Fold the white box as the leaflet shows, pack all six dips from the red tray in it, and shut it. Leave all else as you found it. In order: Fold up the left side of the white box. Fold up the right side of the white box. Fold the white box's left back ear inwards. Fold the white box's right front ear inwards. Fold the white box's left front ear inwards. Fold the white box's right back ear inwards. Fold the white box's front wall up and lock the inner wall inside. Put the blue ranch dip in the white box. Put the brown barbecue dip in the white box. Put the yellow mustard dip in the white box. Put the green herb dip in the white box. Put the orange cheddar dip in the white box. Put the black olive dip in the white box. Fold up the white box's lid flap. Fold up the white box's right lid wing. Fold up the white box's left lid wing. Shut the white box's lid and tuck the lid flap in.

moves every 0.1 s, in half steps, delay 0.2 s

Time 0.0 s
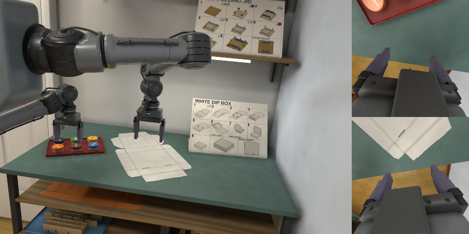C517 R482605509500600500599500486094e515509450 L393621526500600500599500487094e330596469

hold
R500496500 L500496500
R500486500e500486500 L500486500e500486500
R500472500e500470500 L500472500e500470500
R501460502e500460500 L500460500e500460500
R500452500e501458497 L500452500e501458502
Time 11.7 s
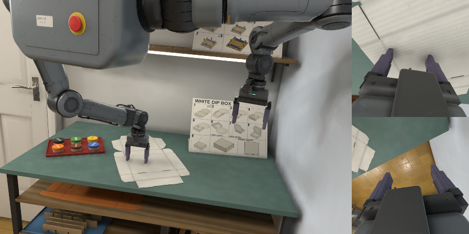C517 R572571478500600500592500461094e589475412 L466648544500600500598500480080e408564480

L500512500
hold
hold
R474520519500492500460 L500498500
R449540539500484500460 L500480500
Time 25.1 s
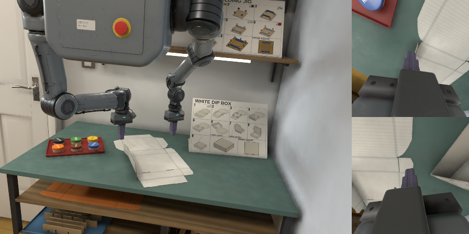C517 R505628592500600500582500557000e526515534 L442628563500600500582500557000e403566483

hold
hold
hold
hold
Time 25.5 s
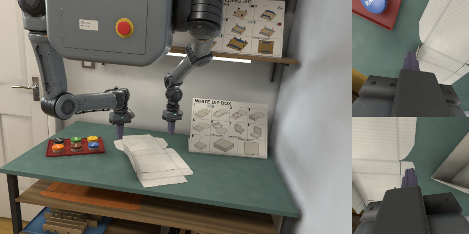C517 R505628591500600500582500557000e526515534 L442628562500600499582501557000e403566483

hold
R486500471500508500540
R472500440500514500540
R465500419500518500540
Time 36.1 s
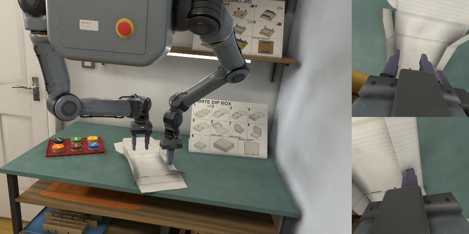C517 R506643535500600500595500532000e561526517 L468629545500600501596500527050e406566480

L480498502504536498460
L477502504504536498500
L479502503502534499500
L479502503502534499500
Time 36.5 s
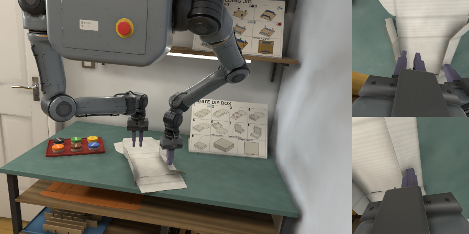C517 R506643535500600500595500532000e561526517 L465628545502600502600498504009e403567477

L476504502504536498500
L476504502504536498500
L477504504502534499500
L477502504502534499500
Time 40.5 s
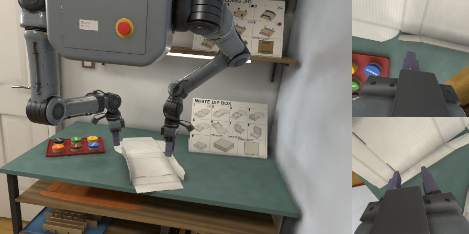C517 R504630534500600501512499599050e560511526 L441631548512599504532500405000e400567465

R492502498500466500500
R493504495500466500500
R492502498500466500500
R492502498500468500500e494504501
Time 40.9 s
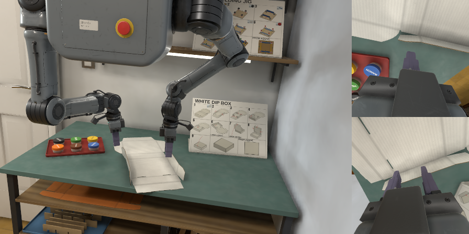C517 R503631533500600500482500598050e559512526 L441631548512599504532500405000e400567465

R497502499500482500500
R499502498
R500500500500500500500
hold
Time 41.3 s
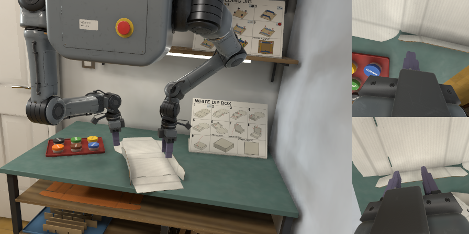C517 R502631533500600500468500595050e558512526 L441631548512599504532500405000e400567465

hold
hold
R501500502
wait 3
R496518497 L498508501
R491540496500502500500 L496520502
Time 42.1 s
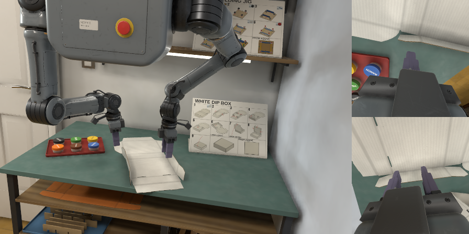C517 R502631533500600500468500595050e558512526 L441631548512599504532500405000e400567465

R486556492500504500500 L494530501498502501500
R487560493500504500500 L494538501498504501500
R493548495e483540486 L495540503
R495534498500502500500e497536481 L494538501500502500500
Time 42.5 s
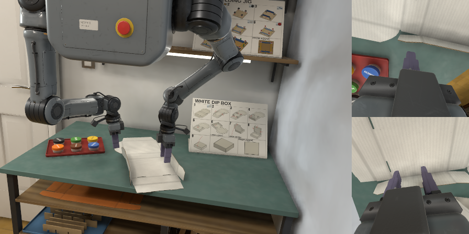C517 R500641532500600500470500595050e553520525 L440636549511599503531500405000e397567468

R499526498 L494532501500502500500
R502522499 L497524504500502500500
R500514500 L508518518
L519516531
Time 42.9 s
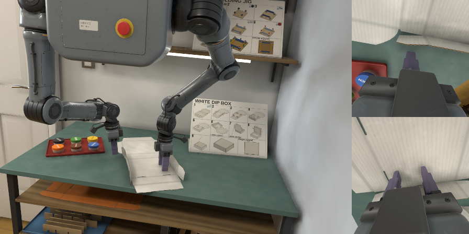C517 R499648531500600500471500596050e552526522 L439644549511599503530499405000e395567470

L531508536496502497500
L537502530489502497500
L541498525484502495500
L542496518481502494500
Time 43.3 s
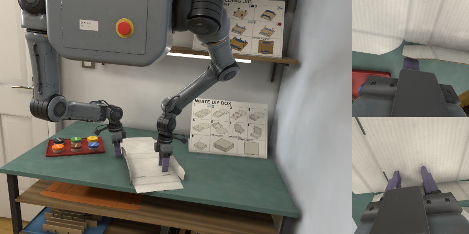C517 R499648531500600500471500596050e552526522 L444647555513599500529497404000e401567480

L543494504485502497500
L544494489489502501500
L539498472492500507500
L533498461495500512500
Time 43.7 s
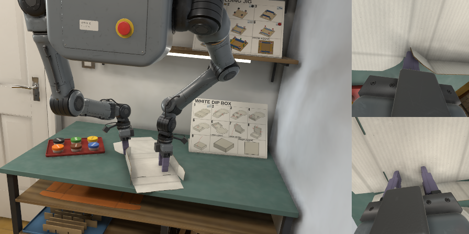C517 R499648531500600500471500596050e552526522 L454646558515598488527484405000e411565488

L527500453501500515500
L520500453509500516500
L508504457514500513500
L500504466518500508500
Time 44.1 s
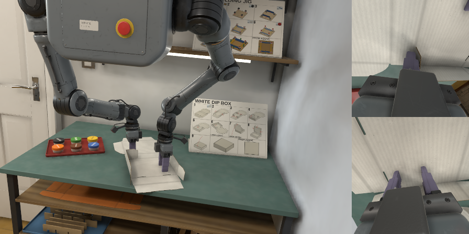C517 R499648531500600500471500596050e552526522 L462646549506599487529486405000e409566485

L494506476515500503500
L494508485510500501500
L494512494
L497514499
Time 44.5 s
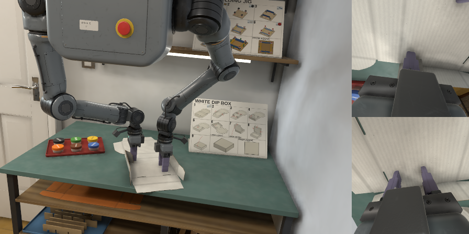C517 R499648531500600500471500596050e552526522 L462647543500600499529499404000e400567482

L498510501
hold
hold
R500484500
R500456500
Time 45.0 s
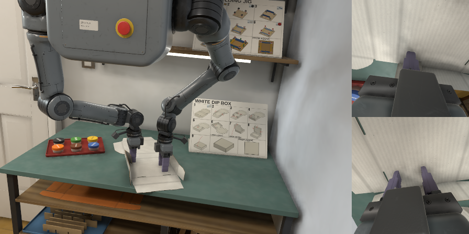C517 R499648531500600500471500596050e552526522 L462648542500600500529500404000e400567482

R501426502
R506412499500500500460
R532428487499500503460e555450493
R562454473497500506460e578454471
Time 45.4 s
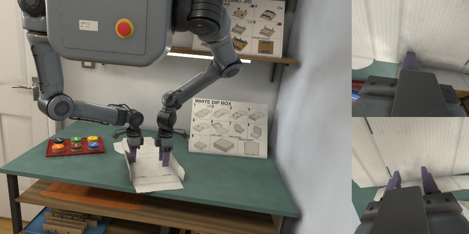C517 R499636531500600500471500596050e558518523 L462648542500600500529500404000e400567482

R582478462496500509500e589464451
R585494460497500511500e589472438
R585502460497500511464e583478427
R582512462499500510500e573494417
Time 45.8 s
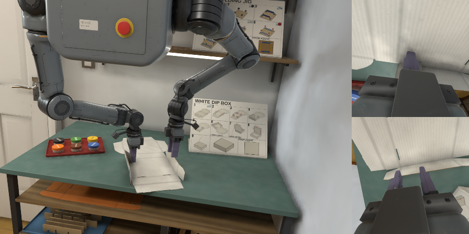C517 R513627525495600498471500596029e576510514 L462648542500600500529500404000e400567482

R559544470498500505500e540518439
R533572484499500503500e499536478
R510574497
R503562496
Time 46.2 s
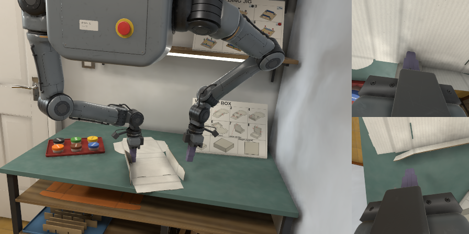C517 R528634518489599497471500596000e585513502 L462648542500600500529500404000e400567482

R491542484
R479522470
R469508464505502502500
R461502467511502503500
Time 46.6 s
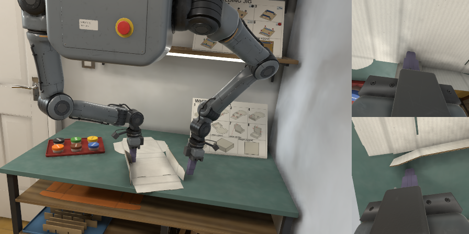C517 R527646515488599497471500596000e581519502 L462648542500600500529500404000e400566482

R458500473516502505500
R456498483519502506500e509522466
R459496495515502503500e502524474
R457496510512502500500e487520501
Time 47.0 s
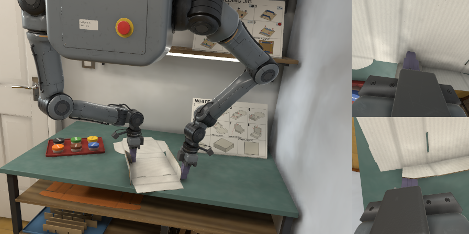C517 R518647509486599506472490596000e582524496 L462648542500600500529500404000e400566482

R457498530509500495500
R462498539505500488500
R470500546499500485500
R479502548492500486500
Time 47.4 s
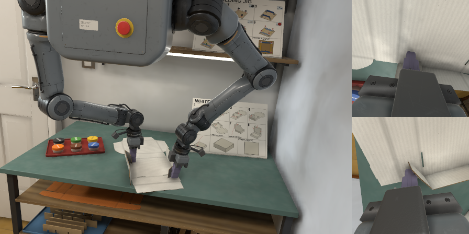C517 R509646512488598514472483595000e577528500 L462648542500600500529500404000e400567482

R488502545487500489500
R499502535482500492500
R505504522483500494500
R507506512488500495500
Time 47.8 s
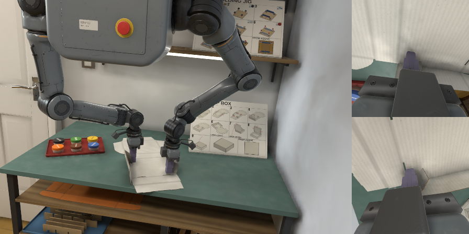C517 R505646522497600507471492595000e567531508 L462648542500600500529500404000e400567482

R505512504
R503516501
hold
hold
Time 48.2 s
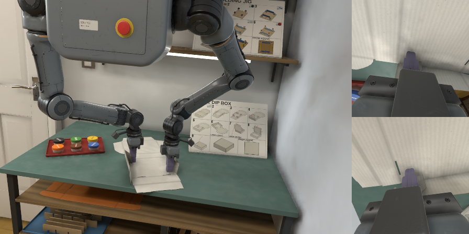C517 R506648524500600500471500596000e564531510 L462648542500600500529500404000e400566482

L504496516
L507482537
L498466563
L485452568
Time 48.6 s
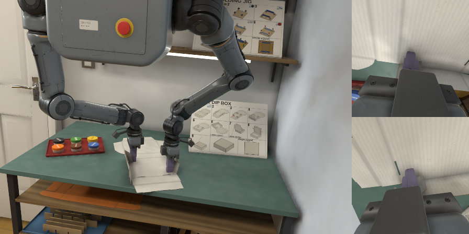C517 R506648524500600500471500596000e564532510 L462645548500600499529500404000e402566484

L486430544
L492416507
L493438454502500499500
L493470417503500496500
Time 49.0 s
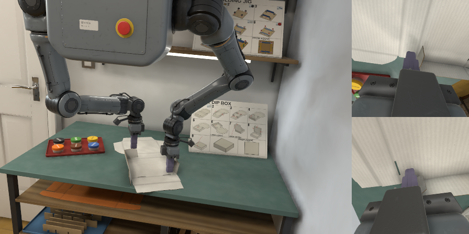C517 R506648524500600500471500596000e564532510 L460632555500600500529500404000e405566485

L492492397502500495500
L492500395502500495500
L492502395500500496500
L491500396500500496500
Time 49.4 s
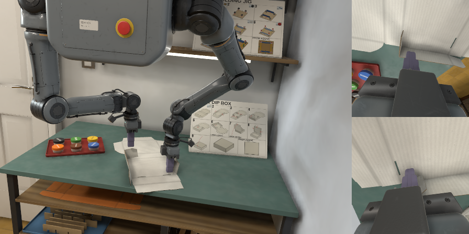C517 R506648524500600500471500596000e564532510 L458627532504600502529501404000e396567468

L492500397501500493500
L492502397501500493500
L492502397502500495500
L493510404502500495500
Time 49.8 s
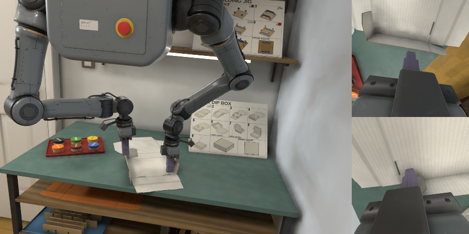C517 R506648524500600500471500596000e564532510 L457627512508600503529500404000e380564457

L495540428
L497572458499500498500
L499578482
L502566492
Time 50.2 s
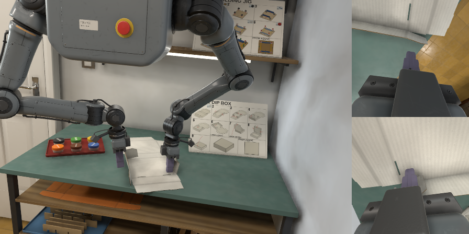C517 R506648524500600500471500596000e564532510 L456636496511599504529500404000e367561463

L516542491
L533522486502500499500
L546508488505500502500
L550502495511498503500
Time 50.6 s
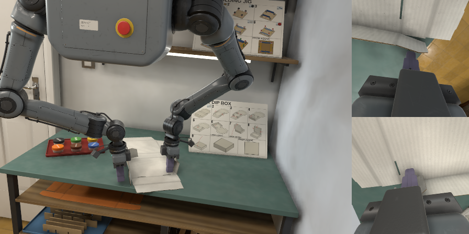C517 R506648524500600500471500596000e564532510 L460646493511599504529500404000e371563467

L550498504516498505500
L544496510519498506500
L537496521515498506500
L529498532508498507500
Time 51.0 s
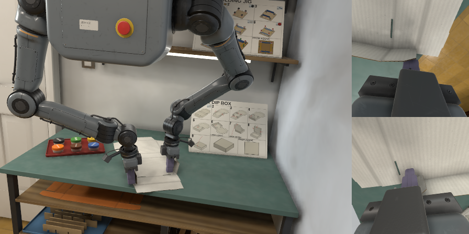C517 R506648524500600500471500596000e564532510 L470646494508599515531512406000e380565481

L518498545503500510500
L508498552497500511500
L499500556490500510500
L491500550484500509500
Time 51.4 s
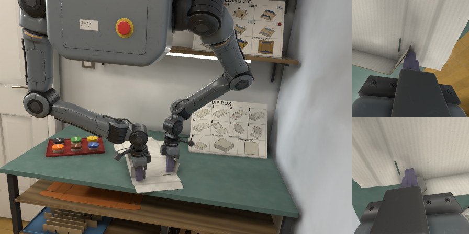C517 R506648524500600500471500596000e564532510 L475646503501598518530517406000e388566484

L484502538481500503500
L480504527480502497500
L484506516485502494500
L489508508491500496500
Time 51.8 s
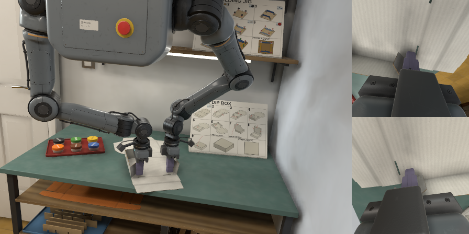C517 R506648524500600500471500596000e564532510 L472646512498600504529504404000e393567475

L495512503
L497514499
L497510499
hold
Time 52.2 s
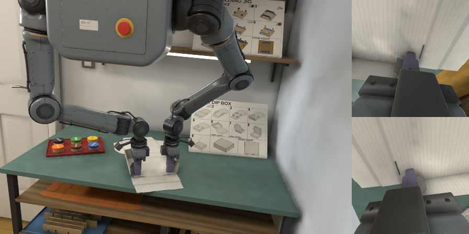C517 R506648524500600500471500596000e564532510 L471648513500600500529500404000e394567473

hold
R494496481
R492480461
R504466441
R516452434e542478481
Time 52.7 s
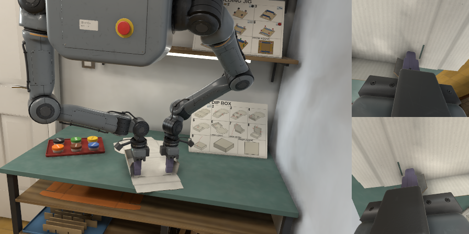C517 R505645519500600500471500596000e565532509 L471648513500600500529500404000e394567473

R514430456
R507416496
R506438545499500503500
R507470583498500505500
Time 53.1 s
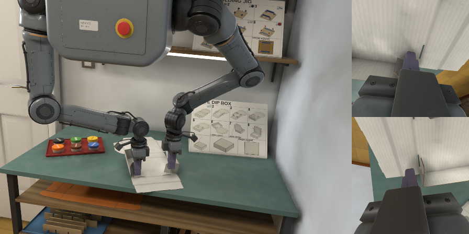C517 R508631512500600501471499596000e574525506 L471648513500600500529500404000e394567473

R507490601497500506500
R508498603e483480532
R508500603498500505500e477482533
R508498603498500505500
